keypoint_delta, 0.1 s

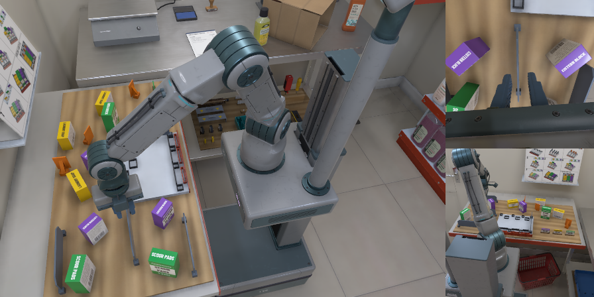R -229 785 431, 1 100 0, 93 -1 37, 24. Base. Camera 918, 3 77 64, 100 -4 0

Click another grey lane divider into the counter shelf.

R501514483498500501500501495 B500500500
